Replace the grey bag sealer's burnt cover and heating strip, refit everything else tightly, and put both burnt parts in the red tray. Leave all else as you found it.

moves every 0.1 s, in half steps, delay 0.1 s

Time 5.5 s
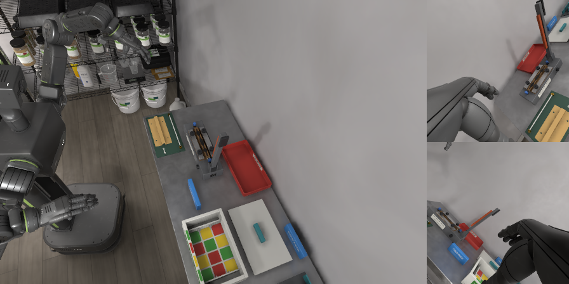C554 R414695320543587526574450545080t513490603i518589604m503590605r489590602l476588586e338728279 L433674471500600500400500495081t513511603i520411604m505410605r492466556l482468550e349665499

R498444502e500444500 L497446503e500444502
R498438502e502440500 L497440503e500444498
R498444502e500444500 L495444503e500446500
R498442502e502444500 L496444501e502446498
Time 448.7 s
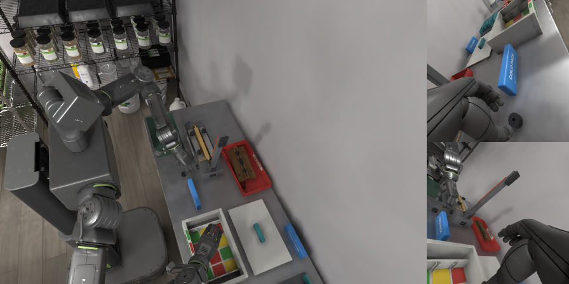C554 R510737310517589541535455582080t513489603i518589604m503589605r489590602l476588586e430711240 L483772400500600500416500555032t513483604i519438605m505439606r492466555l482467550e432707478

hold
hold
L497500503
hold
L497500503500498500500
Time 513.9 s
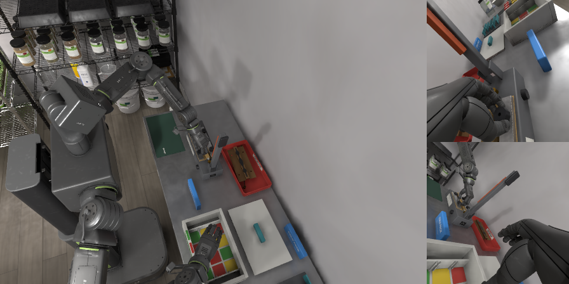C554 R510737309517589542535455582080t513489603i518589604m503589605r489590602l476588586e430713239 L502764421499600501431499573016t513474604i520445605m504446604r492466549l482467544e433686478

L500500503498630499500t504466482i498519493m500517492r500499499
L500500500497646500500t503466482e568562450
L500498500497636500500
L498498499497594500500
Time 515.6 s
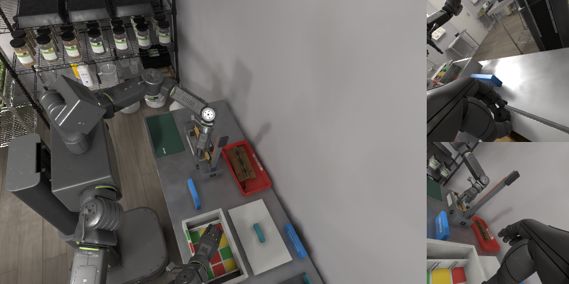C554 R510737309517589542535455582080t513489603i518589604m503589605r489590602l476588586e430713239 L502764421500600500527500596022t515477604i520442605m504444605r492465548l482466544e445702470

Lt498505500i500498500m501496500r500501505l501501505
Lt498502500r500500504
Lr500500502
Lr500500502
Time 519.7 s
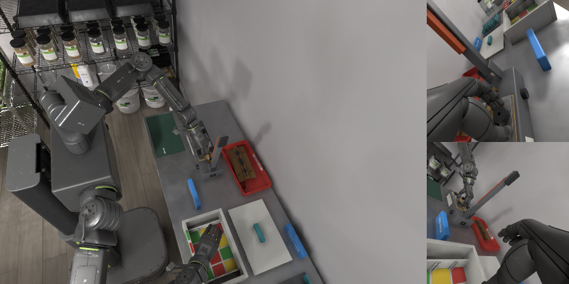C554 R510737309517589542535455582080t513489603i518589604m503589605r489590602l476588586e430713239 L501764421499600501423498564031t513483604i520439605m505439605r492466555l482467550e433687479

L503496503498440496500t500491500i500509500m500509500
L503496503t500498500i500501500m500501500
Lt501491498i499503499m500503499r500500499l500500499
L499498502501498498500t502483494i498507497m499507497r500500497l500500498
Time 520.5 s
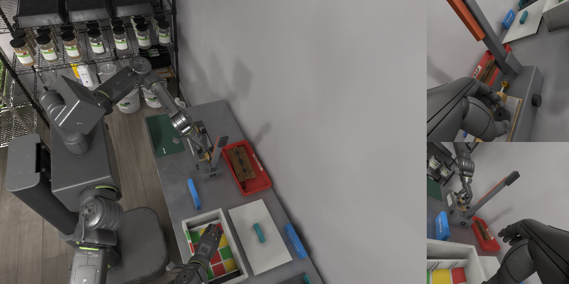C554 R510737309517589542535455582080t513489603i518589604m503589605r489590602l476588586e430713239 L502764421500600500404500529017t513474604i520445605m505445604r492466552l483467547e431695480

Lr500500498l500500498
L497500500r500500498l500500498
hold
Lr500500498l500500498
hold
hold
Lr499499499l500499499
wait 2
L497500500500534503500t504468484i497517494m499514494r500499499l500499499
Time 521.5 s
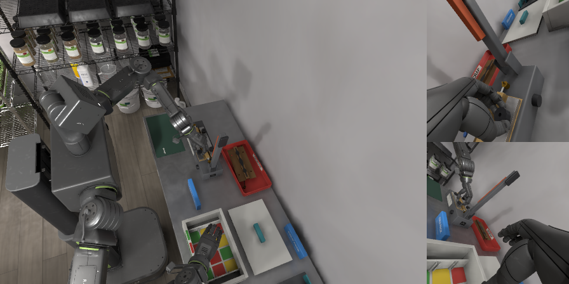C554 R510737309517589541535455582080t513489603i518589604m503589605r489590602l476588586e430713239 L502764421500600500404500529016t513474604i521445605m505445604r492466548l482466543e431695480

L496500502500568503500t504467483i497518493m499515493
L497500503500594500500t505465481i496520492m500518492r500499499
L499500504498598499500t504466482r500499500e505504497
L500500503500598497500
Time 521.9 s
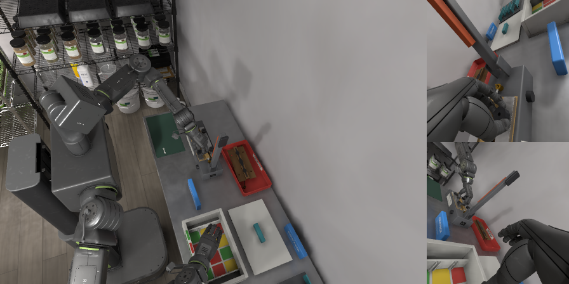C554 R510737309517589542535455582080t513489603i518589604m503589605r489590602l476588586e430713239 L501764421499600501417498555015t514473603i521446605m503445604r492465547l482465542e431691480

L499500502498576499500
L497500500497548500500
Lt498467483m500516492
hold
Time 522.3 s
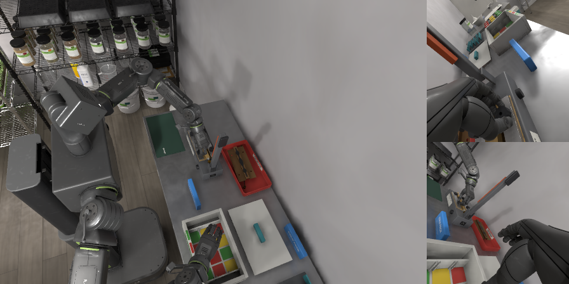C554 R510737310517589541535455582080t513489603i518589604m503589605r489590602l476588586e430713239 L502764421500600500450500587015t519473604i519444605m504447605r492464547l482465542e433696480

Lt495469484m501514493
hold
L497500500500500500500
Lt495470484i499521492
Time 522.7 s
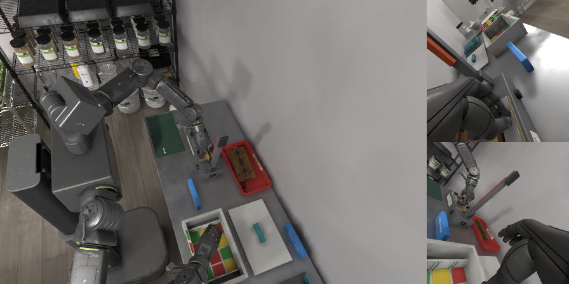C554 R510737309517589542535455582080t513489603i518589604m503589605r489590602l476588586e430713239 L502764421500600500452500588014t518473604i518444605m503447605r492464547l482465542e433697479

hold
Lt493470484i499520492
hold
Lt494470485i497519493
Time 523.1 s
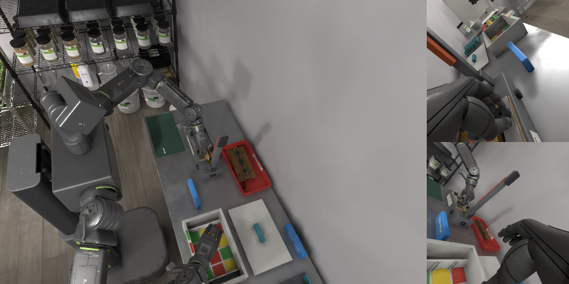C554 R510737309517589542535455582080t513489603i518589604m503589605r489590602l476588586e430713239 L502764421500600500452500588015t516473604i520445605m504446605r492464547l482465542e433697480

hold
Lt497471486i496516494
hold
Lt497472487
Lm501515493
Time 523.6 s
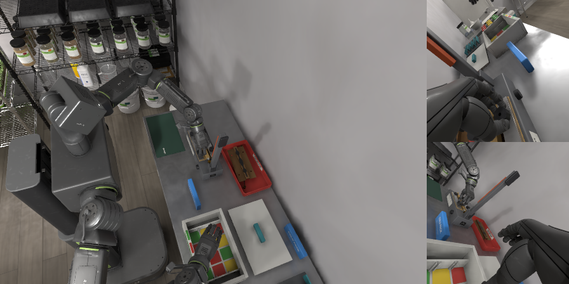C554 R510737309517589542535455582080t513489603i518589604m503589605r489590602l476588586e430713239 L502764421500600500452500588015t513473604i521446605m504445605r492464547l482465542e433697480

hold
Lt497473487
hold
hold
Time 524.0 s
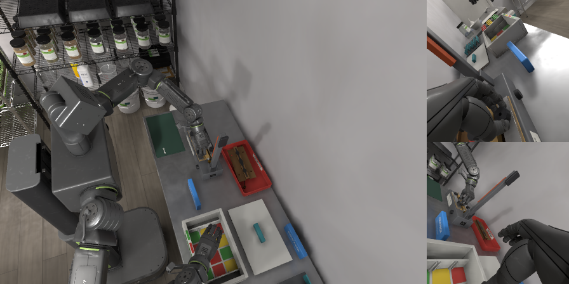C554 R510737309517589542535455582080t513489603i518589604m503589605r489590602l476588586e430713239 L502764421500600500452500588015t513474604i522446605m505445605r492464547l482465542e433697480

Lt498472487
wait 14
Lt499472487i496517493
hold
hold
hold
L499500502502544501500
L499500502502580501500
L499500502499578502500
L499500502497548500500t500471487i496518493
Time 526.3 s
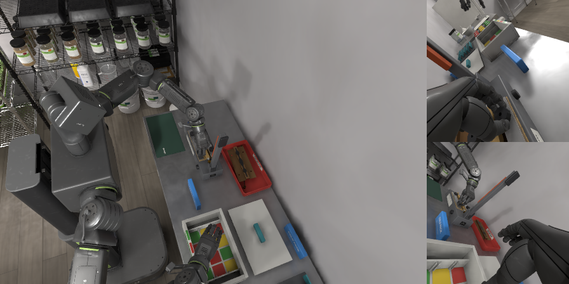C554 R510737309517589542535455582080t513489603i518589604m503589605r489590602l476588586e430713239 L502764421500600501468499595015t513474604i522446605m505445605r492464547l482465542e435699478

hold
hold
hold
Lt496472487i495518493
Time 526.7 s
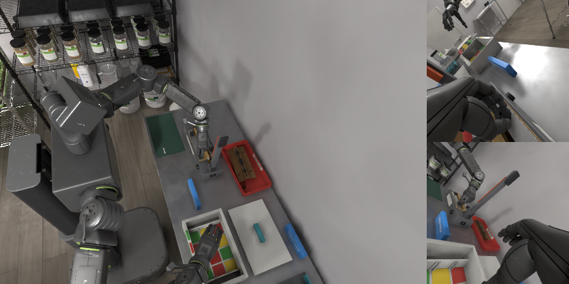C554 R510737309517589542535455582080t513489603i518589604m503589605r489590602l476588586e430713239 L502764421500600500488500599015t515473604i522446605m505446605r492464547l482465542e438702476

hold
hold
hold
hold
hold
Lt496473488
hold
hold
hold
hold
hold
hold
Lt495472487m500514493
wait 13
Lt494472487i495519492
hold
hold
L500500503500532500500t496470486m499515493
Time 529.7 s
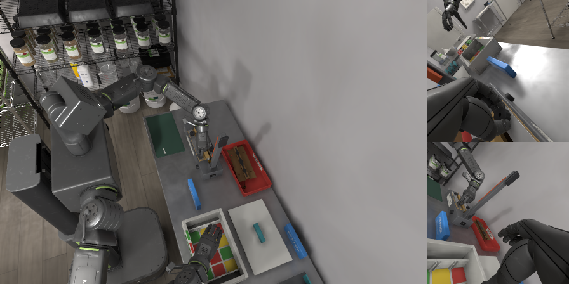C554 R510737309517589542535455582080t513489603i518589604m503589605r489590602l476588586e430713239 L502764421500600500488500599016t513474604i519446605m507445605r492464547l482465542e438702476

L503500503500558500500t498469485m498516493
L504500501500556500500t499469484
L503498500500534500500t498468484m498517493
L502498501t495468483m499516492
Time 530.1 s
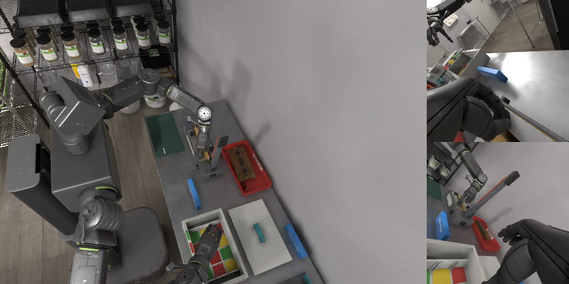C554 R510737309517589542535455582080t513489603i518589604m503589605r489590602l476588586e431713239 L502764421499600500513500599015t516474604i517446605m506446605r492464547l482465542e442704473

Lt494467483i500520492m499517492
hold
hold
L499500502t497471486i497517493m499514493
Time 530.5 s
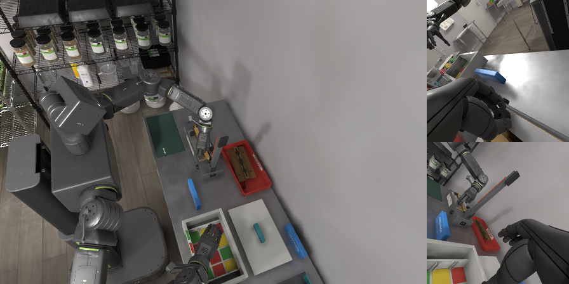C554 R510737309517589542535455582080t513489603i518589604m503589605r489590602l476588586e431713239 L502764421499600500516500599014t516474604i521447605m506446605r492464547l482465542e443704472

Lt496486495i498507497m500507497e501494498
Re497502500 Lt500501500i499499500m501500500
L497500500501500498500i499499500m500499500
Lt499502500i500499500m500498500
Lt498502500i500498500m500498500
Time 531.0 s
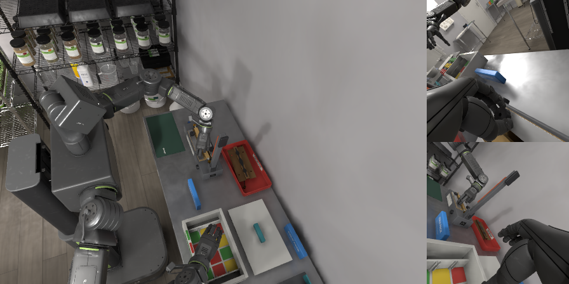C554 R510737309517589542535455582080t513489603i518589604m503589605r489590602l476588586e430713239 L502764421500600500516500599018t518475604i521445605m506445605r492464547l482465542e443703472

Lt498503500i500496500m500496500
L499498502t497507500i500494500m500494500r500500503l500501503
Lt497506500i499496500m500496500r500501503
Lt497504500r500502506l500502505
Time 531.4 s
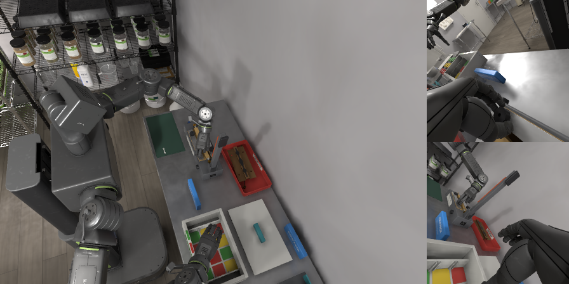C554 R510737309517589541535455582080t513489603i518589604m503589605r489590602l476588586e430714239 L502764421500600501516499599026t516479604i521441605m506441605r492464548l482465543e443703472

Lt498501500r500501503l500501502
Lr500500503l500500501
Lr500500502l501500501
Lr500501502
Lr500500502
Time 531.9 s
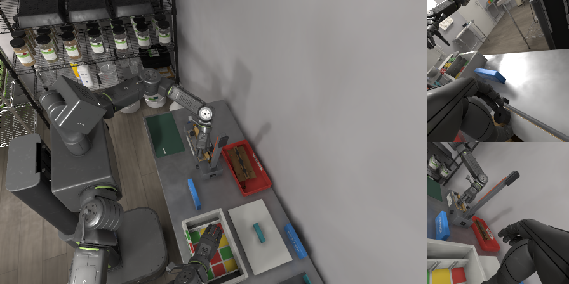C554 R510737309517589542535455582080t513489603i518589604m503589605r489590602l476588586e430714239 L502764421500600501516499599031t513483604i520439605m506439605r492466554l482467547e443703472

Ll500500501
Lr500500501l500500501
Ll500500502
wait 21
L497500500498492499500
L496500502498456499500
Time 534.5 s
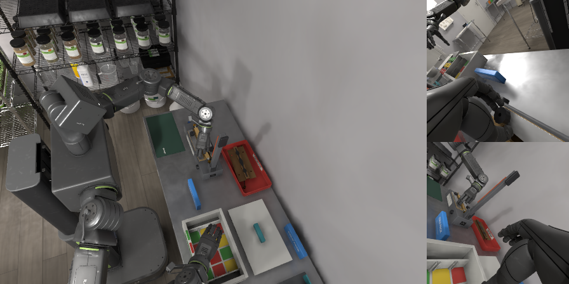C554 R510737309517589542535455582080t513489603i518589604m503589605r489590602l476588586e430714239 L502764421500600501516499599031t513483604i520439605m506439605r492466556l482467550e443703472

L496500502500422500500t500498500i500502500m500502500e453482536
L496498502500428500500t500492500i500507500m500508500
Lt500498500i500502500m500502500
L497498500498486499500t500491498i500503499m499503499r500500499l500500499
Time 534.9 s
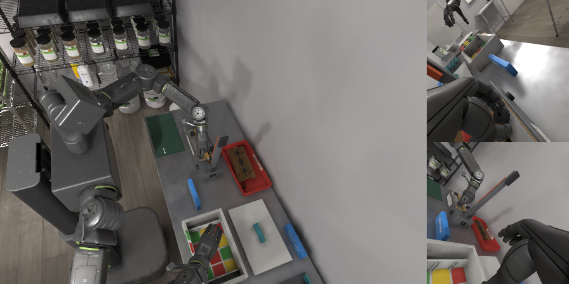C554 R510737310517589542535455582080t513489603i518589604m503589605r489590602l476588586e430713239 L502764421500600501481499598023t513479604i520443605m506442605r492466556l482467550e437701476

Lt501486496i499506498m499506497r500500497l500500498
Lt502480494i499509498m499509497l501500498
L497498500500506500500t502483494l501500498
L497498500500542500500t502482494i499510498m500508498r500500498l501500498
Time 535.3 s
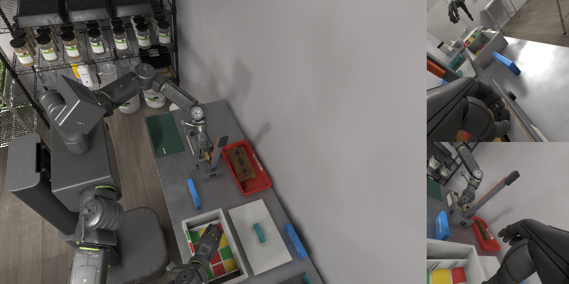C554 R510737309517589541535455582080t513489603i518589604m503589605r489590602l476588586e430713239 L502764421500600500478500598017t513474603i520444605m505444604r492466553l482467548e436701477

L498498499500576500500i499511497m500509497r500500498l500500498
L498498499500574500500t501482494i498511497m500510497r500500498l500500498
Lr500500498l500500498
hold
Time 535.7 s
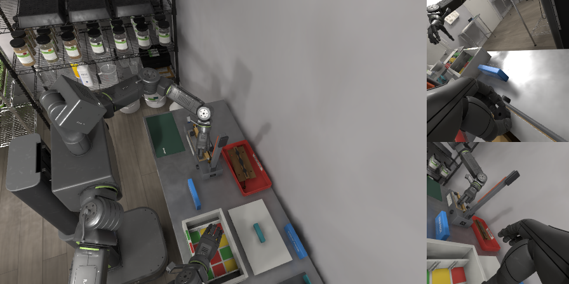C554 R510737309517589541535455582080t513489603i518589604m503589605r489590602l476588586e430713239 L502764421500600500512500599016t517474604i520445605m504446604r492466551l482467546e441703473

L496498502500504500500t495481493i499510497m501507497r500500498l500499498
hold
hold
Lt494482493r500499499l500499499
Lt496483493
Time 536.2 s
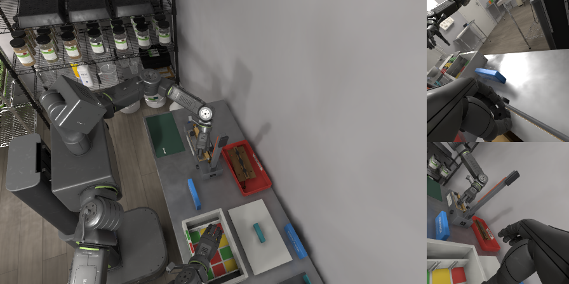C554 R510737309517589542535455582080t513489603i518589604m503589605r489590602l476588586e430713239 L502764421500600500515500599016t517474604i519445605m505446604r492466548l482466543e442704472

Lt497491498i500505499m500504499
Lt501500500i500499500m500501500r500501501l500501501
Lt500501500m500499500
Lt500501500i500498500m500498500
Lt499502500i500498500m500498500
Lt499503500i500497500m500497500
Lt500504500m500497500
Lt499504500i500498500r500500501l500500501
Lt498503500m500498500r500500503l500501503
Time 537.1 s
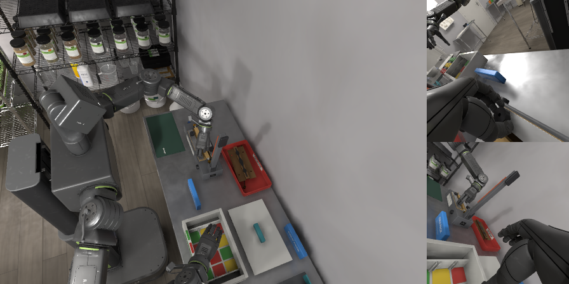C554 R510737309517589542535455582080t513489603i518589604m503589605r489590602l476588586e430713239 L502764421500600500516500599024t517478604i520441605m505441605r492467549l482466544e442704472

Lt497503500i500499500
Lt497502500i500499500m501499500r500501502
Lr499499503l500500501
Lr499499503l501500503
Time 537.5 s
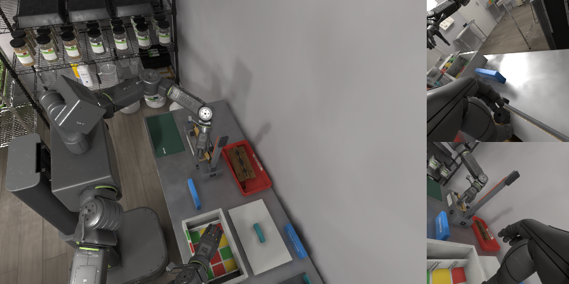C554 R510737309517589542535455582080t513489603i518589604m503589605r489590602l476588586e430713239 L502764421500600500516500599030t514482604i520440605m505440605r492467552l482467547e442704472

Lr500499503l500499502
Ll500500501
Lr500500501l500500501
hold
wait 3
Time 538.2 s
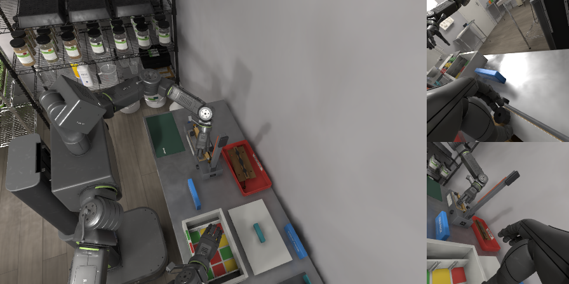C554 R510737309517589542535455582080t513489603i518589604m503589605r489590602l476588586e430713239 L502764421500600500516500599030t513482604i520439605m506439605r492466556l482467550e442704472

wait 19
L497468500500492500500e494476508
L495440506500480500500
L485434537500456500500
L469456573498436499500
L459484607498420499500e381480569
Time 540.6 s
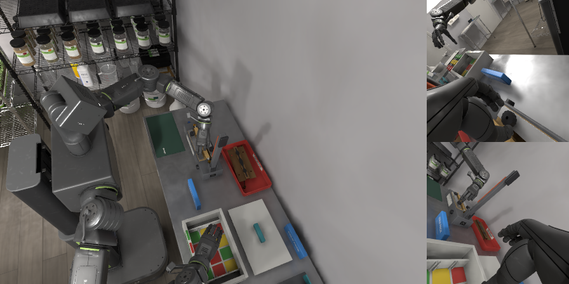C554 R510737309517589542535455582080t513489603i518589604m503589605r489590602l476588586e430714239 L502757422500600501506499600030t513482604i520439605m506439605r492466556l482467550e439699475

L453504620498414499500e373486563
L454520616500416500500e381490548
L460532600499424502500
L474542565500444500500
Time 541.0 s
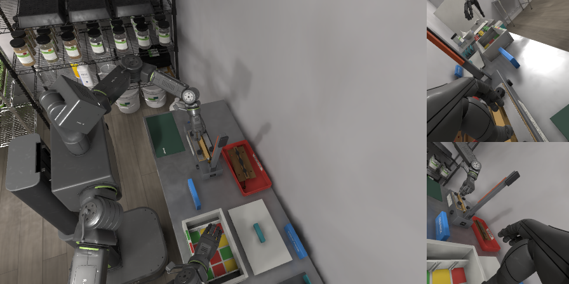C554 R510737310517589542535455582080t513489603i518589604m503589605r489590602l476588586e430714239 L495756441500600500459500591030t513482604i520439605m506439605r492466556l482467550e419696486

L486546532500466500500t499498500i500502500m500502500
L495536512500484500500t499492500i500508500m500508500
Lt500497500i500502500m500501500
Lt501489498i500505499m500505499r500500498l500500499
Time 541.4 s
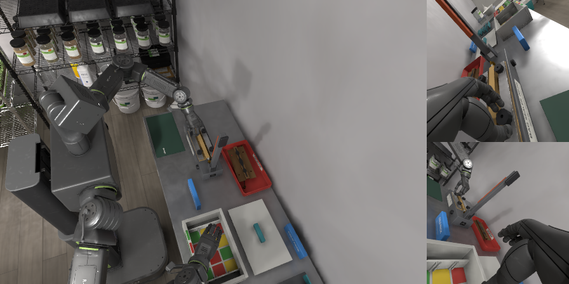C554 R510737310517589541535455582080t513489603i518589604m503589605r489590602l476588586e430714239 L492763449500600500437500577025t513480604i520442605m506442605r492466556l482467550e411698488

Lt502481494i499508497m499509496l501500498
Lt502478492i499510497m499511496r500500497
Lt501485495i499507498m499508497l501500498
L498498499t501484495i499509498m500510497r500500498l501500498
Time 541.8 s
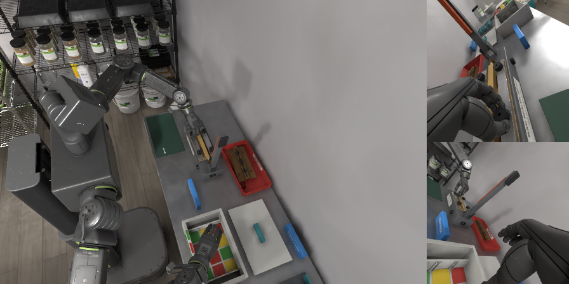C554 R510737310517589541535455582080t513489603i518589604m503589605r489590602l476588586e430714239 L492764449500600500436500577017t513474603i520445605m505444605r492466554l482467548e411698488

Lr500500498
Li498510497m500511496r500500498l500500498
hold
Lt502482493m500510496r500500498l500500498
L497500500500506500500t502480492i499510497m500511496r500500498
L499500502500542500500t503476490i499512496m500513495l500499499
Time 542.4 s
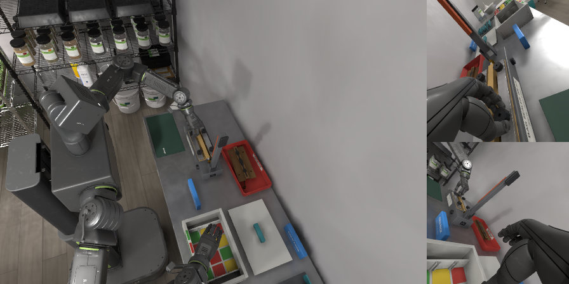C554 R510737310517589541535455582080t513489603i518589604m503589605r489590602l476588586e430714239 L492764449500600500436500577017t513474604i519446605m505444605r492467550l482467545e411698488

L500500503500582500500t503475489r500499498l500499499
L499498502500582500500t502474489i498514496m499515494
L500498500498552499500t502471487i497516495m499517493l500499499
Lt502468484i497517494m499518492r500499499
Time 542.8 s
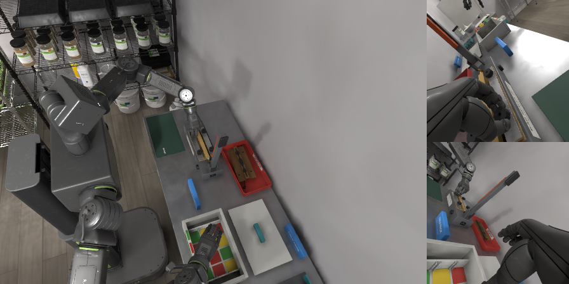C554 R510737309517589541535455582080t513489603i518589604m503589605r489590602l476588586e430714239 L492764449500600500465500594016t514474604i520446605m505445605r492466548l482466544e416701487

Lt502466482i497518493m499518491
hold
Lt502467482r499499499
hold
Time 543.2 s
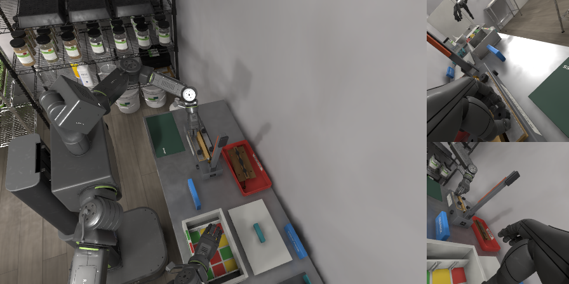C554 R510737310517589541535455582080t513489603i518589604m503589605r489590602l476588586e430714239 L492764449500600499473501596015t514473604i519446605m503446605r492465547l482465543e418702486

Lt501468483
Lt500477490i499513496m502512495
Lt500493498i500504499m501504499
L497500500t500501500i500499500m500499500
Lt500501500i499498500m499499500
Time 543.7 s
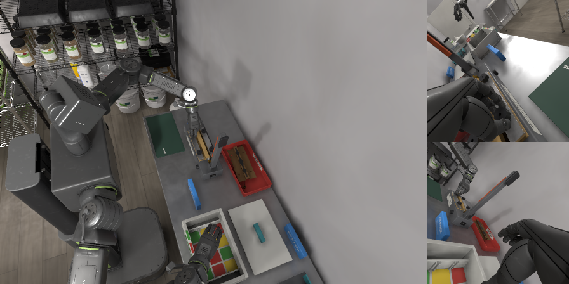C554 R510737310517589541535455582080t513489603i518589604m503589605r489590602l476588586e430714239 L492764449500600500473501596016t515474604i520446605m504446605r491464547l482465543e418702486

Lt500501500i499498500m499498500
L497500500t500501500i499498500m499498500
Lt500506500i500495500m500494500r500500501l500500501
Lt499506500i500495500m501495500r500501503l500501503
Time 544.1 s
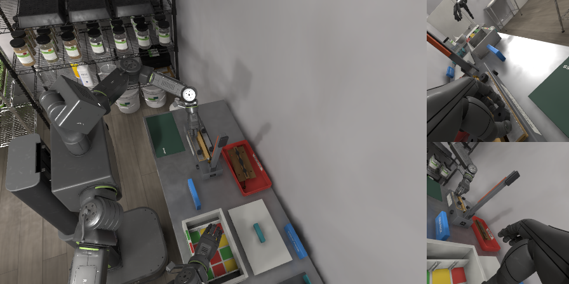C554 R510737310517589541535455582080t513489603i518589604m503589605r489590602l476588586e430714239 L492764449500600500473500596022t515477604i519442605m502443605r491464547l482465543e418702486

Li501497500m502498500r500502506
Lt499502500m502500500l501501504
Lt499501500m502500500r500500503l500500503
Lr500499503
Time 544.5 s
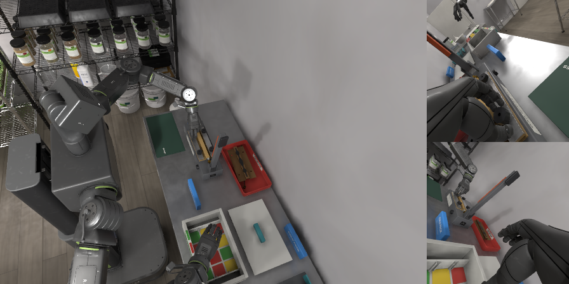C554 R510737310517589541535455582080t513489603i518589604m503589605r489590602l476588586e430714239 L492764449500600500473500596031t514482604i520438605m504439605r491466552l482467547e418702486

Lr500500502l500500501
Ll501500501
Lr500500501
Lr500500501
Ll500500501
hold
Ll500501501
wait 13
L497498500502460501500e474484509
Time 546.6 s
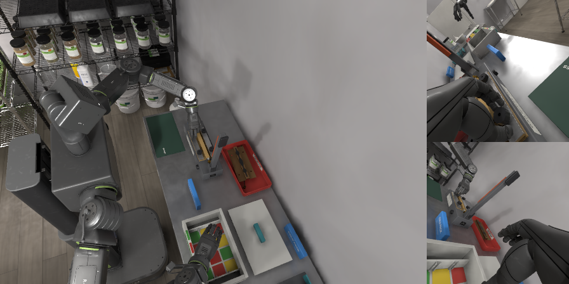C554 R510737310517589541535455582080t513489603i518589604m503589605r489590602l476588586e430714239 L492764449500600500473500596031t513482604i520438605m505439605r491466556l482467550e418702486

L497500500502420501500
L496498499500388500500
L496498499500380497500
L495496496500382497500
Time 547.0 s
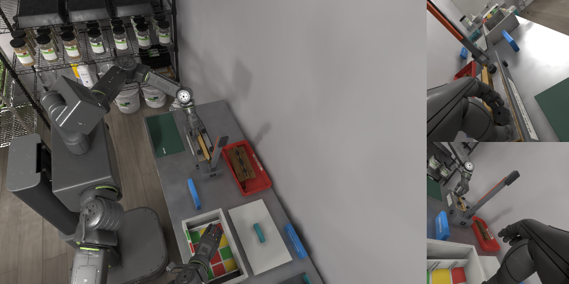C554 R510737310517589542535455582080t513489603i518589604m503589605r489590602l476588586e430714239 L492764450499600501441498581031t513482604i520438605m505439605r491466556l482467550e412699488

L497498495498386499500
L501496496498386499500
L503498500498384496500t499499500i500502500m500502500
L503496503500410494500t499494500i500508500m500500501
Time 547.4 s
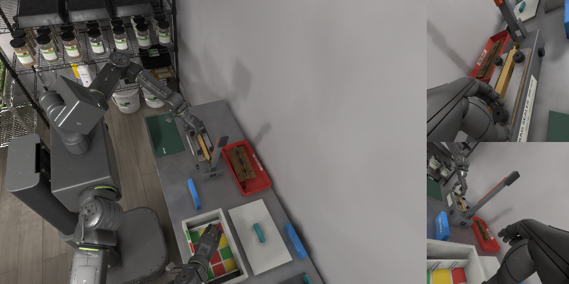C554 R510737309517589542535455582080t513489603i518589604m503589605r489590602l476588586e431714239 L491764449498600501404498527031t513482604i520438605m506439605r491466556l482467550e407696489

L502498504501446496500i500507500m499500500
Lt501491499i499505499m500504499r500500499l501500499
L497500500500494500500t502482494i498508497m500511496r500500497l501500498
Lt502479493i498510497m500512496
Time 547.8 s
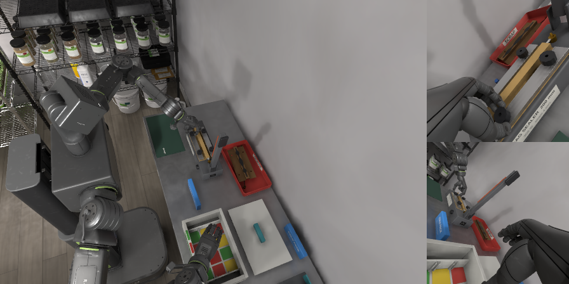C554 R510737310517589541535455582080t513489603i518589604m503589605r489590602l476588586e431714239 L492764449500600500401500488022t512477604i520444606m505441605r491466555l482467550e409699489

Lt502484494i499509497m500508497l501500498
L499498502t501484494i499510497m499509497r500500498l501500498
Lr500500498
Lr500500498l500500498
hold
Li499509497r500500498l500500498
